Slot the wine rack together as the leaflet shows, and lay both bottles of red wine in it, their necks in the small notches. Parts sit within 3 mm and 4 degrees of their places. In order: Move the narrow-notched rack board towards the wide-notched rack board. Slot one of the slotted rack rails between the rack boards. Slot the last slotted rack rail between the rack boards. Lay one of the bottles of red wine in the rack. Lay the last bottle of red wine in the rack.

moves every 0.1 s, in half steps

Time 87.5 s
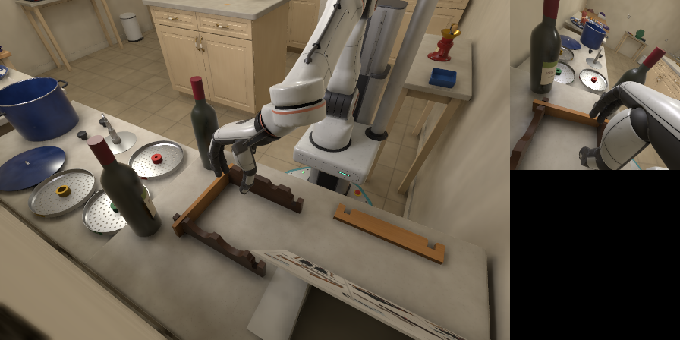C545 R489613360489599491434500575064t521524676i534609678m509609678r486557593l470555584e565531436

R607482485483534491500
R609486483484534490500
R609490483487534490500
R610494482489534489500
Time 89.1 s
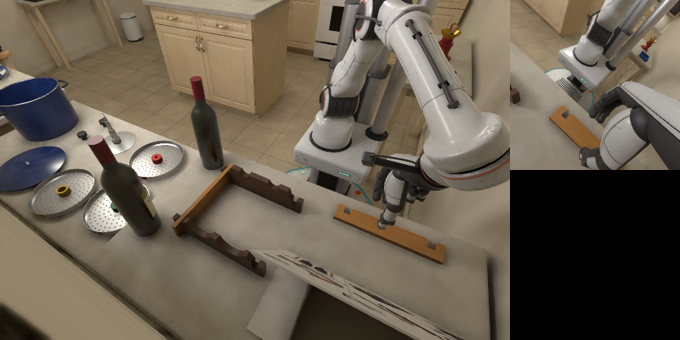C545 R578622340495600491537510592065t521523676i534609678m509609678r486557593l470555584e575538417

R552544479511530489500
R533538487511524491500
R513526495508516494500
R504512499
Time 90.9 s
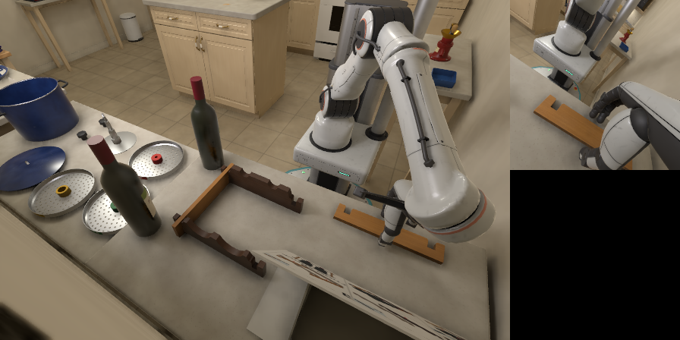C545 R583636338499600501551500586065t521523676i534609678m509609678r486557593l470555584e574545406

R498524504
R500514503
Rt500500501
Ri500501501
Rm500501501
Rt500503500i500498501m500498501
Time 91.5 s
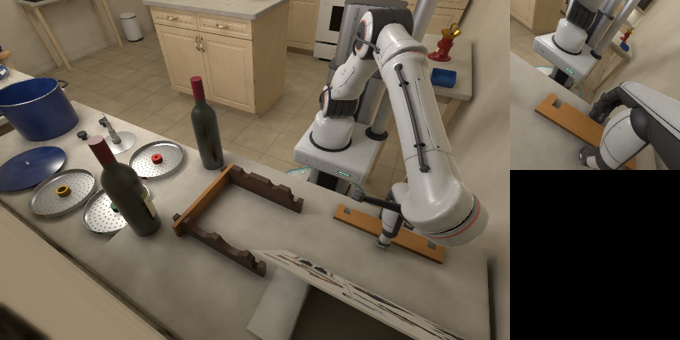C545 R582638338499600501551500586064t521524677i534608678m509609677r486557593l470555584e574545406

Rt500508500i500493500m500493501
Rt500512500i500487500m500488500
Rt500512500i500487500m500488500
Rt500511500i500488500m500501500
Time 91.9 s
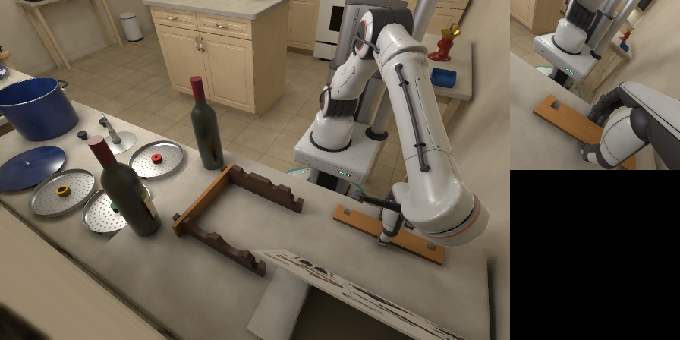C545 R583638338500600501551499586047t521531677i534599679m509599678r486557593l470555584e574545406

Rt500503499i499498499m500499499
Rt501509497i499496498m499496498r500501497l500501497
Rt501514496i498493497m499492498r500500496l501501496
Rt502515497i499492498r500500496
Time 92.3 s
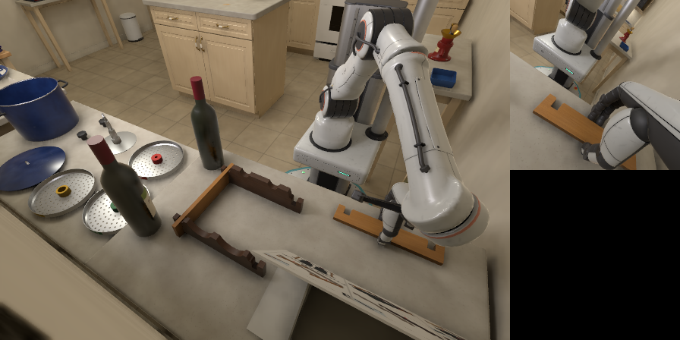C545 R583638338500600501551499586046t521533676i534600678m509600678r486557591l470556582e574545406

Ri499491498r500500496l501501496
Rr500501496
Rr500501496l500501497
Rr500501496l500501497
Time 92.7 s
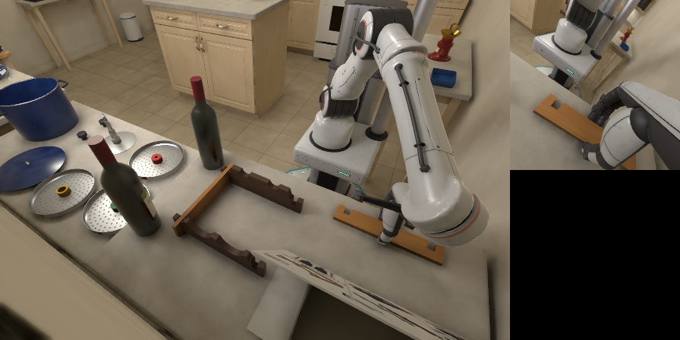C545 R583638338500600501551500586045t521533676i534599678m509599678r486557586l470558577e574545406

R498500501
R498480501r500501496l500501497
R497454502497498500500
R489430509493494498500t501515497r499502498l500501497
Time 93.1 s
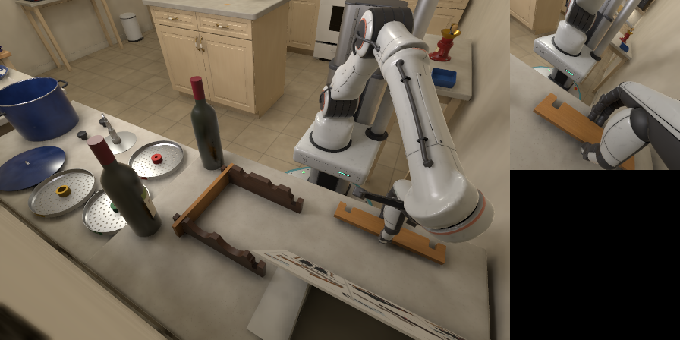C545 R582634338500600500551500586045t521533676i534599678m509599678r486558581l469559574e574544407

R481418515489486499500
R472422519485478497500r499502499
R465434520482474496500
R456446519479472496500
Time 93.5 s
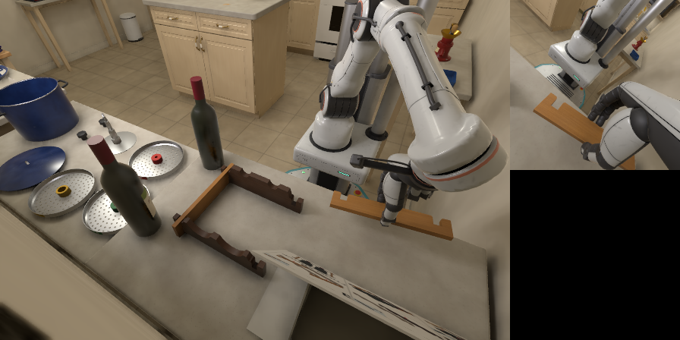C545 R577618340504599488538509592045t521533676i534599678m509599678r485560580l469560572e574538418

R454452519479470496500
R450456517479470496500
R447462513482472496500
R444466513480472498500
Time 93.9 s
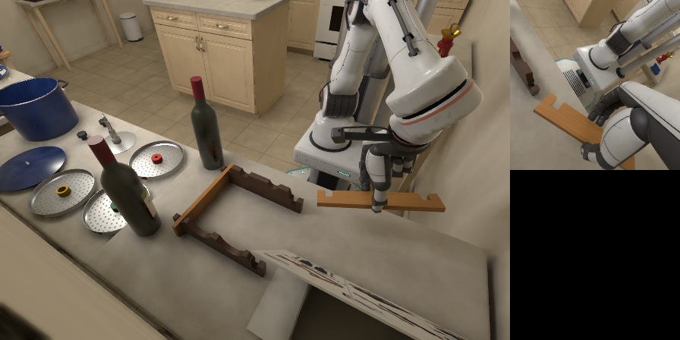C545 R567609342512596474518524596045t521533676i534599678m509599678r485560580l469560572e572533429

R443470512479470496500
R442472510479470496500
R439476507479472496500
R438478505479472496500
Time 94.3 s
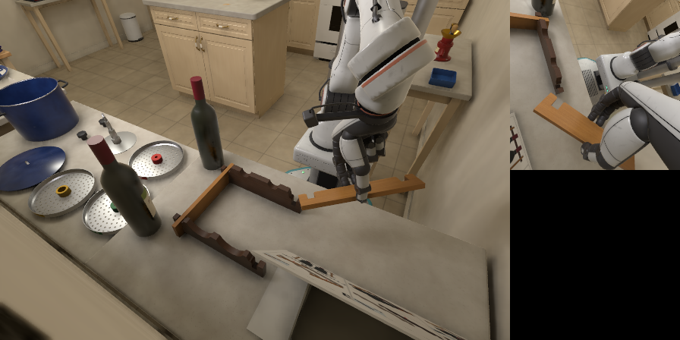C545 R555603343523590462498539592045t521533676i534599678m509599678r485560580l469560572e571530438

R437480504479472496500
R436484502478470497500
R434490500479472499500
R436492499478472497500
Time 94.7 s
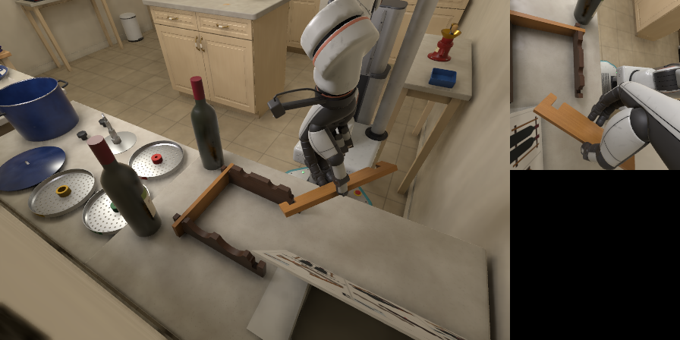C545 R542599343536582455480554582045t521533676i534599678m509599678r485560580l469560572e570529442

R434496496479472496500
R432500495479472496500
R434504493478472497500
R434510493478472497500
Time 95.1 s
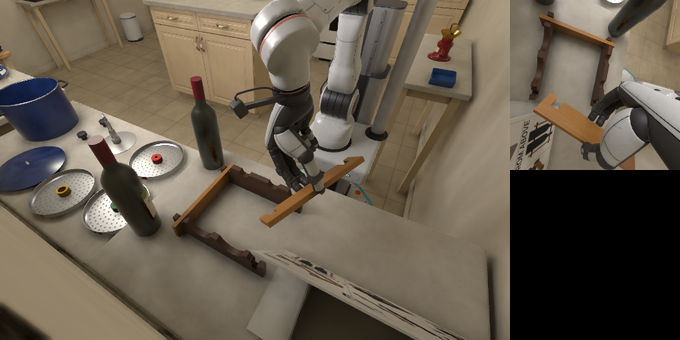C545 R528599341550572452466567566045t521533676i534599678m509599678r485560580l469560572e566530442

R434516490478472497500
R435526488476472496500
R440534488476474496500
R449548489479474496500
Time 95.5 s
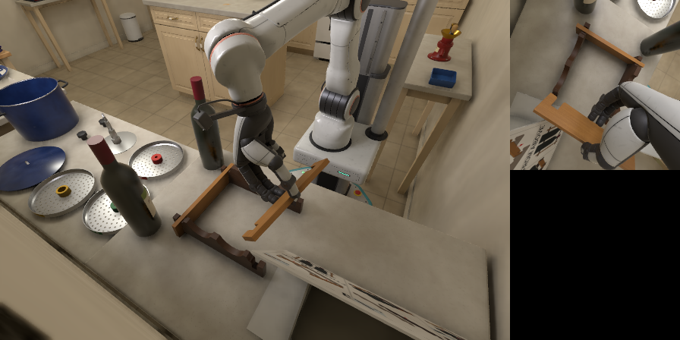C545 R515604339564561453457579544045t521533676i534599678m509599678r485560580l469560572e559532437

R459556489480476498500
R474552493484484500500
R489542499489490499500
R498522501
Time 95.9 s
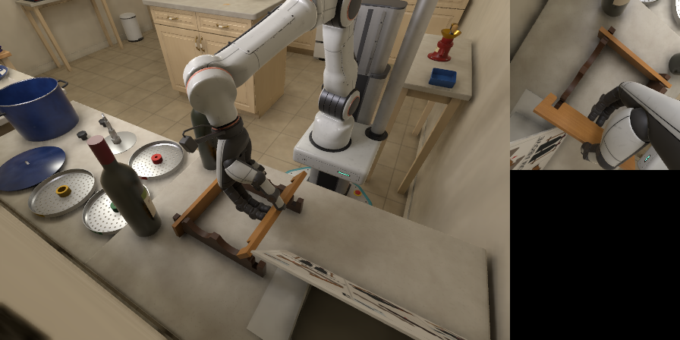C545 R509615337572554457454584528045t521533676i534599678m509599678r485560580l469560572e552535434

hold
R503498500
hold
Rt500515497m500493498r500501499
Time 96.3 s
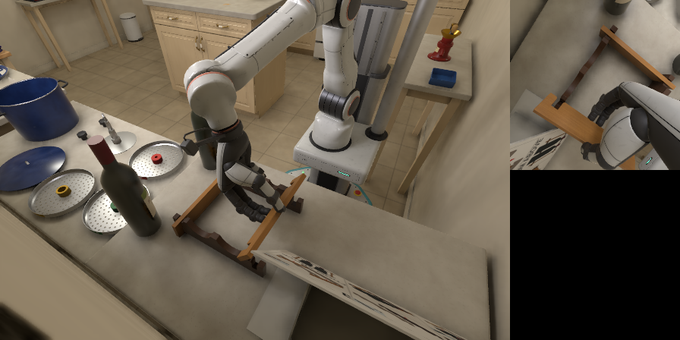C545 R509616337572554456453584528045t521533676i534599678m509599678r485560580l469560572e552535434

hold
R502498503
R504498502
hold
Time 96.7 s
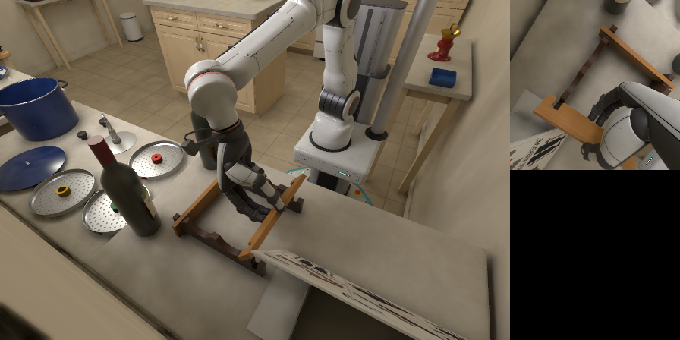C545 R509616337572554456453584528045t520533676i534599678m509599678r486561579l469560572e553534434

hold
hold
R503518500502500499500
R503540500503498498500
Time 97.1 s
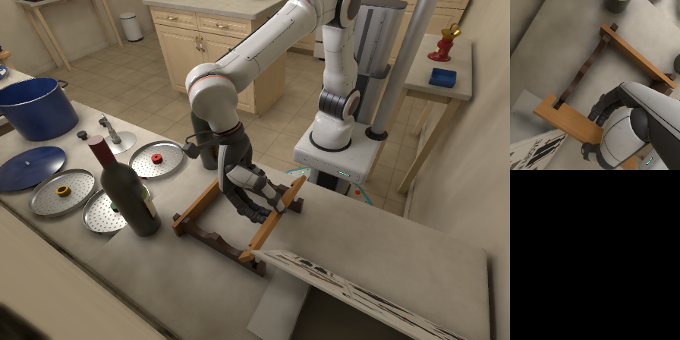C545 R510619337572554457454584529045t520533676i534599678m509599678r486561579l469560572e552535433

R504552499505498496500
R502550499504500499500
R501546502
R500538503
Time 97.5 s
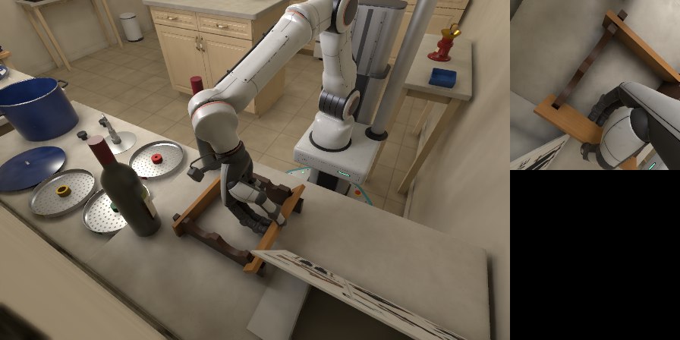C545 R510628337573555459455584531045t521532677i534599678m509598677r486561579l469560572e550537430

R500522503
hold
hold
hold
R501498502t501508499i499497500m500498500
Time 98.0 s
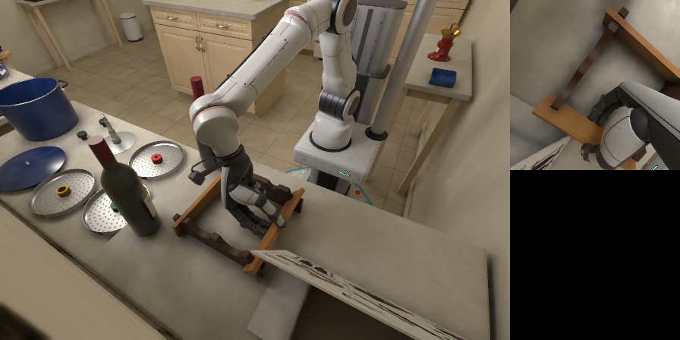C545 R510631337573555459455584530045t520531677i534597677m509598677r486561579l469560572e549537430

R501494502t501500500i500499500m500499500
Rt500499500i500501500m500501500
R501494502t500498500i500501500m500501500
R503492500502500506500t500498500i500502500m500502500
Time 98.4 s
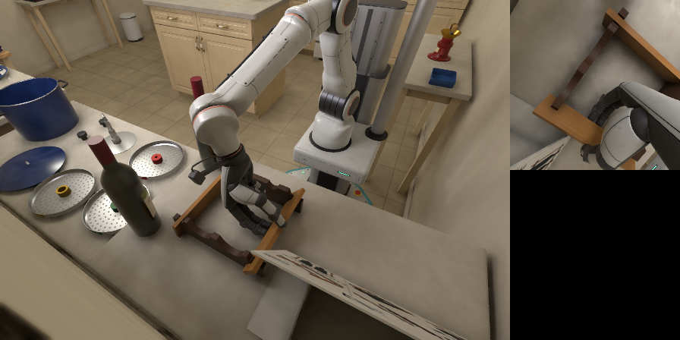C545 R510631337572555459454583531049t520529677i534600678m509600678r486561579l469560572e550537430

R506488501507500515500t500497500i500502500m500502500
R508484501510500523500t500496500i500507500m500507500r500498505l501498505
R510480500512500529500t501500500i500504500m500504499r500498506l500499504
R510482497515500532500t501500500i500504500m500504499r500499504l500499503
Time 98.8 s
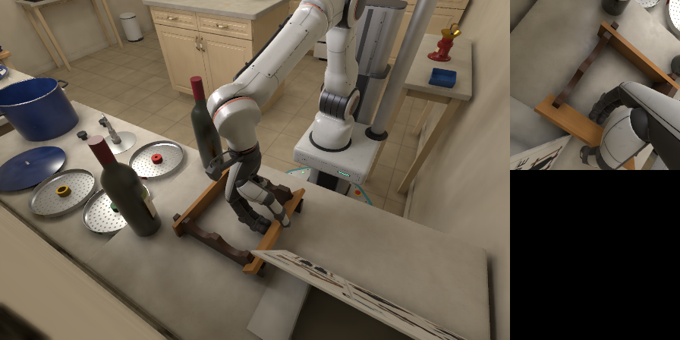C545 R511628337561571464440571537058t521527677i534605678m509606677r486559584l469558576e555534432

R512484496516500533500i500501500m500501500r500497505l501498506
R512488496517500532500r500497505l501499505
R512490496518500529500r500498505l500500504
R511492494518500529500m500499500r500500503l500500502
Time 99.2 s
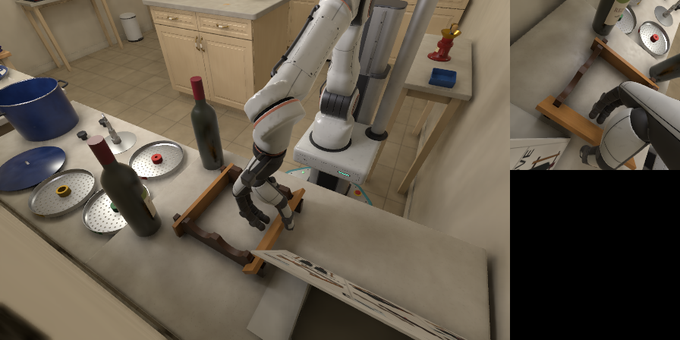C545 R512627336545585473427552544059t521527677i534606678m509607678r486556590l469557581e561533432

R511492494519500531500t500503500i500497500m500497500r500501504l501499504
R513494495519500531500t500505500i500495500m500495500
R513496495518500529500t500505500i500495500m500495500
R513496495518500529500t500504500i500496500m500495500
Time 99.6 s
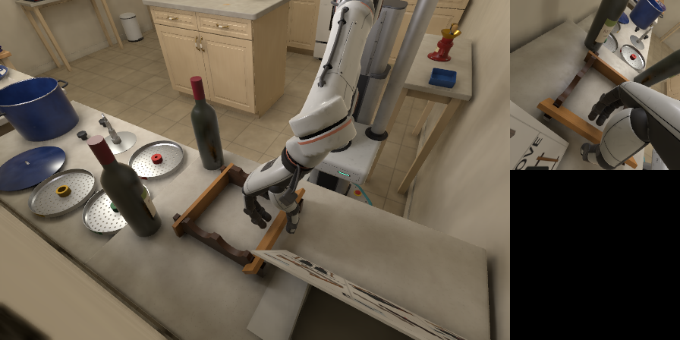C545 R513626335521597487417524550048t521532677i534601678m509601678r486557594l470556585e565534428

R513496495518500529500i500499500m500499500r500500499l500500499
R512498493518500529500t500501500i500498500m500499500r500500501l500499500
R512500493518502529500t500502500m500499500r500501500
R510504497519502528500t501508498i499496499m500495499r500501497l501500498
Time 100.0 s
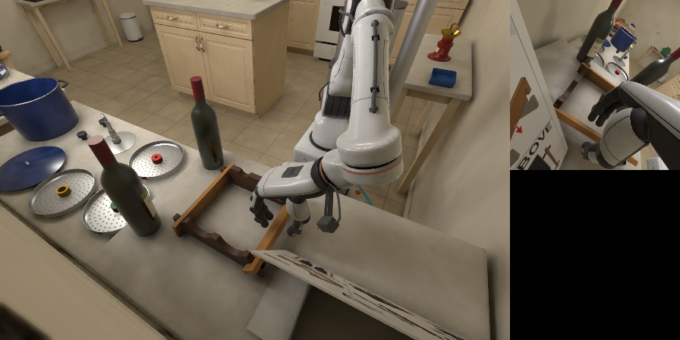C545 R515626334498600500415498552044t521534677i534599678m509599678r486557594l470555585e568536421

R507506499517500525500t500502500i500499500m500499500r500500499l501500500
R503504500512500519500t500499500r500499501
R501504502507500512500l500500501
R500502503504500505500r500500501
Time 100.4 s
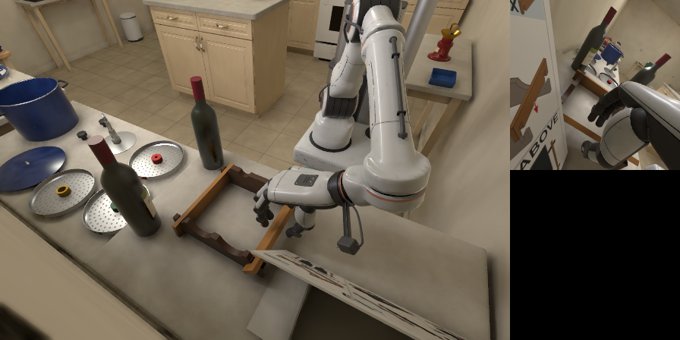C545 R515626334485599508416483551042t522535676i534598678m509598678r486557594l470555585e570539415

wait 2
R500498503500500500500
hold
Rt500502500i500498500m500498500
R499498506t500504500i500495500m500496500
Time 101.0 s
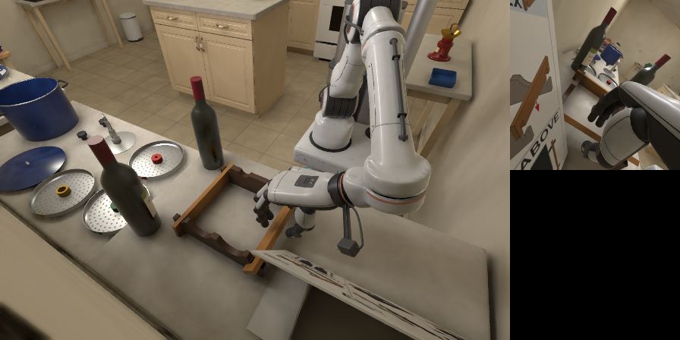C545 R514627334485598509416483551040t522536676i534597678m509597678r486557594l470555585e570539415

Rm500495500
Rt500503500i500495500m500495500
Rt500503500i500495500m500495500
Ri500495500m500495500
